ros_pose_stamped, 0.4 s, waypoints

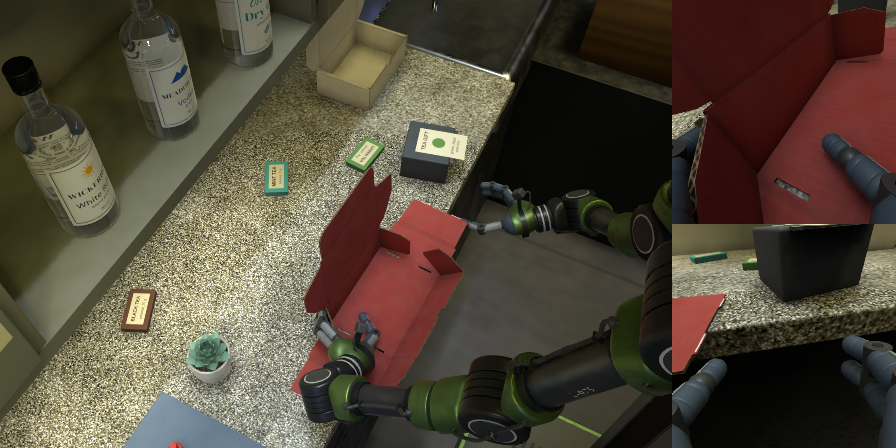R 419 -343 -13, 94 -12 -31, -12 -99 3, 98, tips 0 -58 146, 12 57 147, -12 57 147. L 550 79 28, 54 -77 -33, -83 -44 -33, 65, tips 0 41 145, 12 -40 147, -12 -40 146. Base. Camera 253 672 1287, 27 -51 -82, -88 -47 0
right_pose: {position: {x: 0.4186, y: -0.3435, z: -0.0131}, orientation: {x: 0.809, y: -0.040, z: 0.584, w: 0.048}}
right_gripper: {position: 0.0980}
right_thumb: {thumb_x: 0.0000, thumb_y: -0.0583, thumb_z: 0.1456}
right_index: {index_x: 0.0115, index_y: 0.0568, index_z: 0.1469}
right_middle: {middle_x: -0.0115, middle_y: 0.0568, middle_z: 0.1470}
left_pose: {position: {x: 0.5498, y: 0.0786, z: 0.0280}, orientation: {x: 0.645, y: -0.501, z: 0.552, w: 0.169}}
left_gripper: {position: 0.0646}
left_thumb: {thumb_x: 0.0000, thumb_y: 0.0413, thumb_z: 0.1453}
left_index: {index_x: 0.0115, index_y: -0.0404, index_z: 0.1466}
left_middle: {middle_x: -0.0115, middle_y: -0.0404, middle_z: 0.1462}
base: {forward: 0.0000, left: 0.0000, turn_left: 0.000}

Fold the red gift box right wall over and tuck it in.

right_pose: {position: {x: 0.4308, y: -0.2926, z: 0.0033}, orientation: {x: 0.814, y: -0.026, z: 0.579, w: 0.037}}
right_gripper: {position: 0.0986}
right_thumb: {thumb_x: 0.0000, thumb_y: -0.0580, thumb_z: 0.1457}
right_index: {index_x: 0.0115, index_y: 0.0571, index_z: 0.1469}
right_middle: {middle_x: -0.0115, middle_y: 0.0572, middle_z: 0.1469}
left_pose: {position: {x: 0.5478, y: 0.0789, z: 0.0196}, orientation: {x: 0.645, y: -0.507, z: 0.550, w: 0.157}}
left_gripper: {position: 0.0719}
left_thumb: {thumb_x: 0.0000, thumb_y: 0.0504, thumb_z: 0.1463}
left_index: {index_x: 0.0115, index_y: -0.0366, index_z: 0.1465}
left_middle: {middle_x: -0.0115, middle_y: -0.0405, middle_z: 0.1461}
base: {forward: 0.0000, left: -0.0001, turn_left: 0.000}
